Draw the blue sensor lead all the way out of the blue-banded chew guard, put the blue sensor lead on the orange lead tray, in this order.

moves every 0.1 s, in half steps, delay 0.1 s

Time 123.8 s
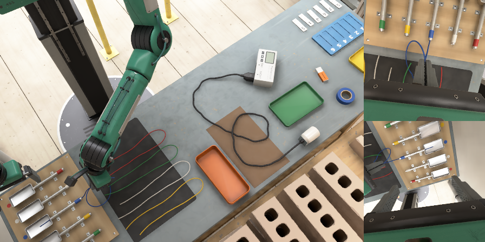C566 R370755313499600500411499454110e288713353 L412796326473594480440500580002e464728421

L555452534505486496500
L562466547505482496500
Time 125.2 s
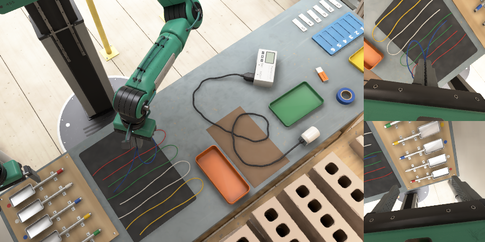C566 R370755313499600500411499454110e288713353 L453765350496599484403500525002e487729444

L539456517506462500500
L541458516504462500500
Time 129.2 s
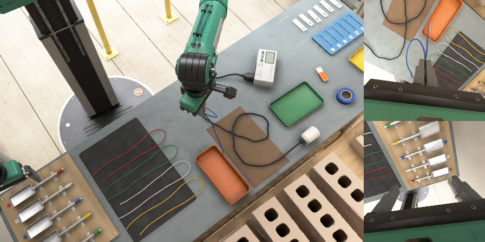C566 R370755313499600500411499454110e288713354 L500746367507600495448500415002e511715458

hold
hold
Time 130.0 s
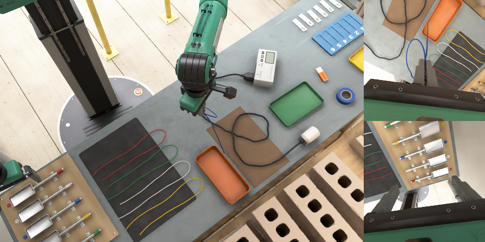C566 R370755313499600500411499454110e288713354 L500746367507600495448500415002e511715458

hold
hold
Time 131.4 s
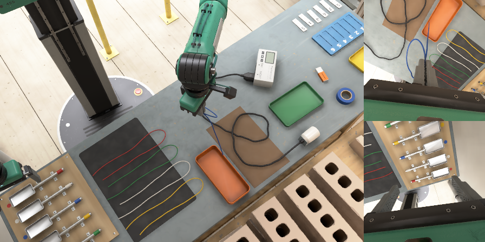C566 R370755313499600500411499454110e288713354 L500746367507600495448500415002e511715458

hold
hold
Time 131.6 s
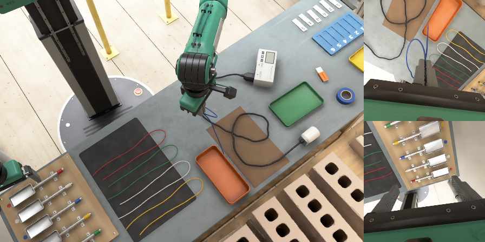C566 R370755313499600500411499454110e288713354 L500746367507600495448500415002e511715458

hold
hold
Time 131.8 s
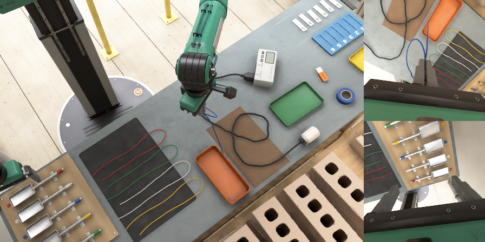C566 R370755313499600500411499454110e288713354 L500746367507600495448500415002e511715458

hold
hold
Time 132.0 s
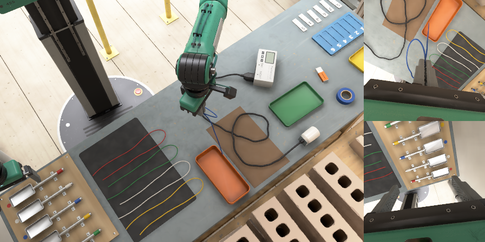C566 R370755313499600500411499454110e288713354 L500746367507600495448500415002e511715458

hold
hold
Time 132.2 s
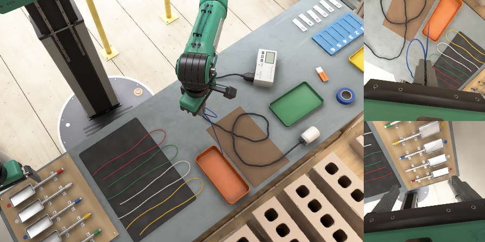C566 R370755313499600500411499454110e288713354 L500746367507600495448500415002e511715458

hold
hold
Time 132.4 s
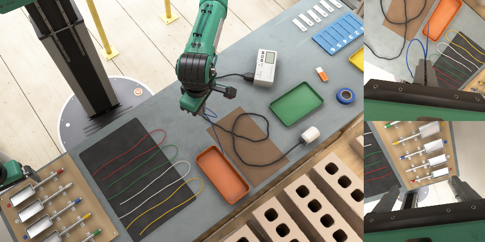C566 R370755313499600500411499454110e288713354 L500746367507600495448500415002e511715458

hold
L499502503
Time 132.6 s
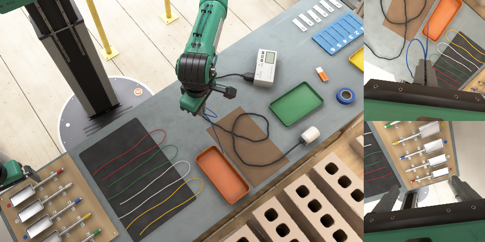C566 R370755313499600500411499454110e288713354 L500746367507600495448500415002e511715458

L494516500
L487532499
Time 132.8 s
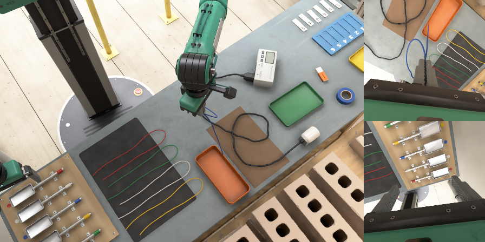C566 R370755313499600500411499454110e288713354 L499747367507600495448500415002e511715458

L481550497500498500500
L480560493
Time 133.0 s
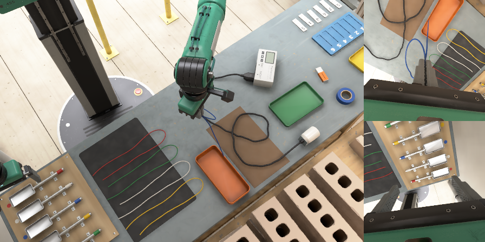C566 R370755313499600500411499454110e288713354 L498751366507600496448500414002e510716458

L494556481500498500500
L516542465500496500500
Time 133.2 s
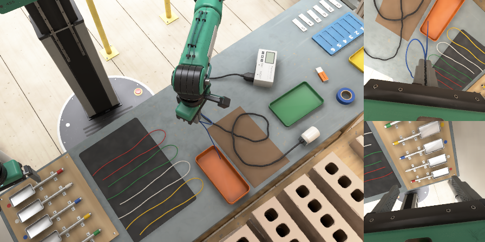C566 R370755313499600500411499454110e288713354 L496758365507600496449500414002e507718458

L535526454
L545516450497496499500
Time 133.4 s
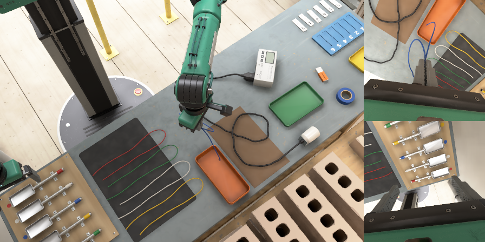C566 R370755313499600500411499454110e288713353 L499762361507600497450501413002e506719455

L549514450497496499500
L547518451500496500500
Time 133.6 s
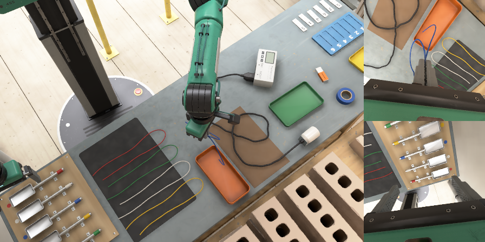C566 R370755313499600500411499454110e288713353 L504764355507600496452500413002e505719451

L547520451
L545522450
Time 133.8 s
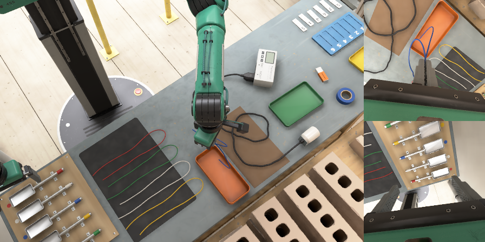C566 R370755313499600500411499454110e288713354 L509766350507600497453500412002e505718446

L537536457
L523550467
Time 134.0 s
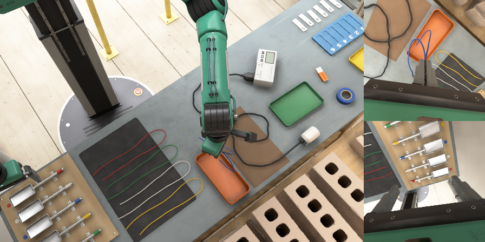C566 R370755313499600500411499454110e288713354 L514769344507600497453501412002e504716440

L511562478497502499500
L502568488497506499500
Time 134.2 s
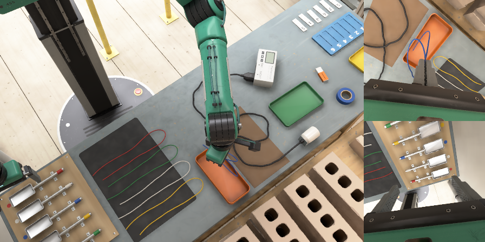C566 R370755313499600500411499454110e288713354 L516776341507600497453501412002e503716436

L496570495499514498500e484506483
L496570500499520498500e487504484
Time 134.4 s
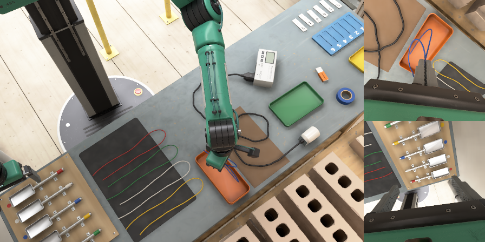C566 R370755313499600500411499454110e288713354 L516783340507600496450500413002e501717434

L495570498498522501500
L493570499498520501500
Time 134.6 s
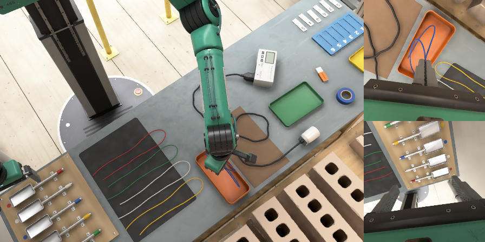C566 R370755313499600500411499454110e288713354 L516791339507600496443501418002e499717433

L493562499500516500500
L493552499500514500500
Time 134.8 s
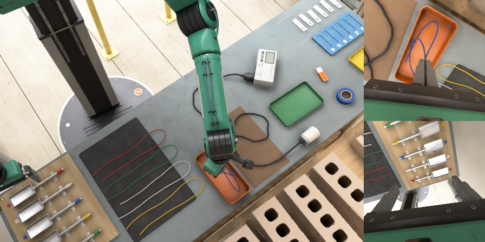C566 R370755313499600500411499454110e288713353 L515799339507600495437500422002e497718431

L496544500499512498500
L499540503499510498500
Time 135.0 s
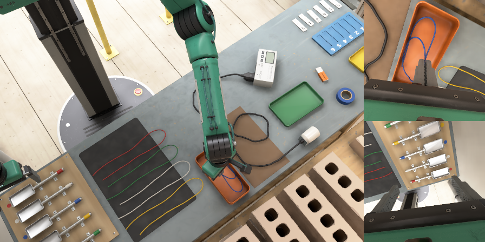C566 R370755313499600500411499454110e288713353 L515804338506600495434500425002e495718428

L508534510500512500500
L517528515498512501500
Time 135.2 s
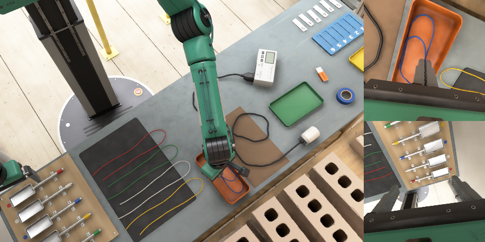C566 R370755313499600500411499454110e288713353 L515809339507600495431501428002e493719426

L521518520498510501500
L521508520500506500500
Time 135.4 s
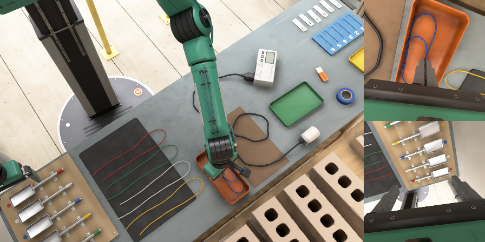C566 R370755313499600500411499454110e288713353 L517812340506600494428500431002e493719426

L513502512500504500500
hold
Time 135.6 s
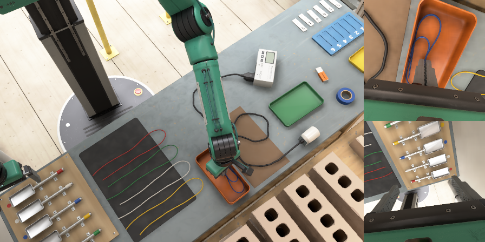C566 R370755313499600500411499454110e288713353 L519813342506600494426500432002e493719427

hold
hold
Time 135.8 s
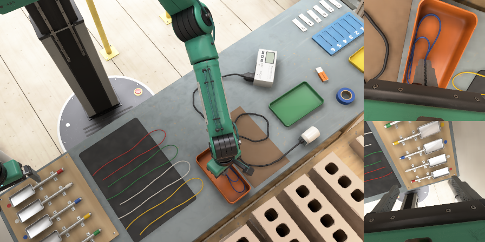C566 R370755313499600500411499454110e288713353 L519813342506600494426500433002e494719427

hold
L492496497500500500510
